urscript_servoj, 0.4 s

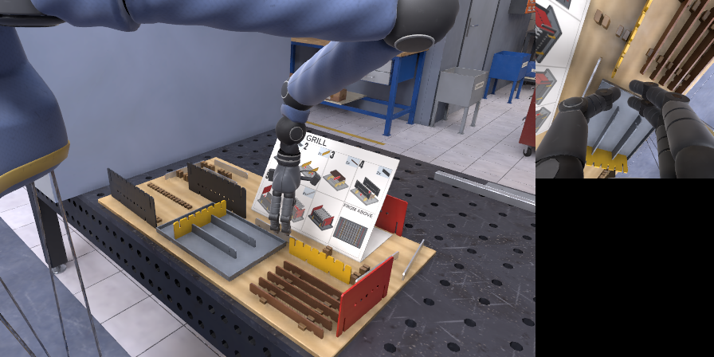R joints 87 69 -120 114 -64 -11 -53, 524 -491 120, -9 0 -100, -99 -9 9, 12, tips 0 -18 177, 15 16 178, -15 16 178. Torso joints 893. Base. Camera -389 -810 725, 83 34 -44, 38 -92 2
servoj([1.5222, 1.2124, -2.0960, 1.9920, -1.1194, -0.1876, -0.9293])
rq_move(235)
set_thumb([0.000, -0.018, 0.177])
set_index([0.015, 0.016, 0.178])
set_middle([-0.015, 0.016, 0.178])
set_torso([0.893])
set_base([0.000, 0.000, 0.0000])

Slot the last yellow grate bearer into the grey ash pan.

servoj([1.5201, 1.3374, -2.0789, 1.9038, -1.1013, -0.1350, -0.7796])
set_torso([0.891])
set_base([0.000, 0.000, -0.0004])
